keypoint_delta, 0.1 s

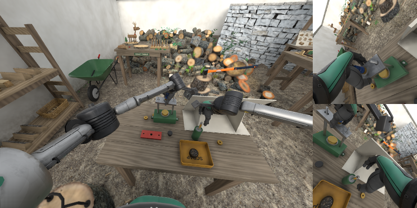R 244 417 355, 5 100 0, 10 0 99, 59, tips 15 10 125, 24 84 125, 7 84 125, -10 40 66, -22 39 60. L 62 426 509, -27 96 3, -10 0 -100, 47, tips 15 -16 124, 24 -79 125, 7 -79 126, -10 -43 56, -22 -42 51. Base. Head 5 40. Camera 610, 0 67 74, 100 0 0

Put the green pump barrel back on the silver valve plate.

R500507499500500496501500505t500500500i500500500m500500500r500500500l500500500 L498501499506501515504501486t504453482i497525494m499525492r500501500l501500500 B500500500 E500500
